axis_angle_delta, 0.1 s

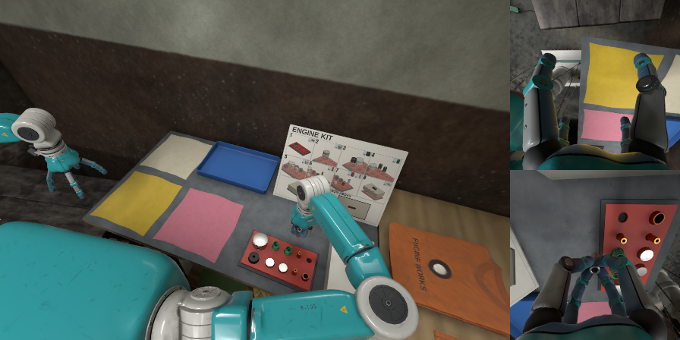R 384 -459 96, 0 0 -100, -58 81 0, 10, tips 0 -12 123, 11 0 123, 0 11 124, -12 0 123. L 343 268 203, 0 0 -100, 71 70 0, 126, tips 0 73 123, 73 0 123, 0 -73 123, -73 0 123. Base. Camera -24 -373 782, 68 12 -72, 20 -98 3

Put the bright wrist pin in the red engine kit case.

right position: -3.0 -2.5 0.0; rotation: 0.08 0.99 -0.06 0.1; gripper: 0.0; thumb: 0.0 0.8 -0.4; index: -1.1 0.0 -0.6; middle: 0.0 -1.3 -0.7; ring: 1.2 0.0 -0.6
left position: 0.0 0.0 0.0
